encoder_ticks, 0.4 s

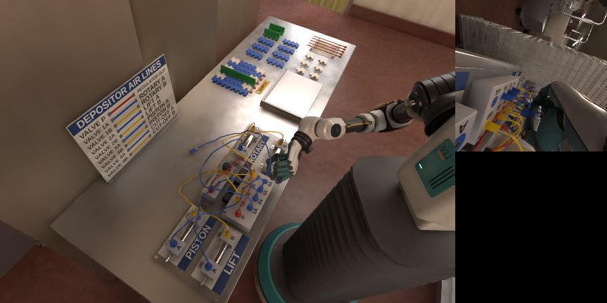R joints -27 33 137 69 -39 -115, 372 -162 963, 91 15 -38, -16 99 3, 2, tips 19 34 107, 19 57 108, 7 45 63, -10 43 56, -22 42 51. Torso joints 411. Base. Camera 554 281 1688, -6 -58 -81, -100 0 7
1738,2421,3607,2833,1610,738,2,19,34,107,19,57,108,7,45,63,-10,43,56,-22,42,51,411,0,0,2048

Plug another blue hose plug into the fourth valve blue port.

1740,2398,3571,2866,1597,670,0,19,39,104,20,51,105,7,45,63,-10,43,56,-21,42,51,411,0,0,2048
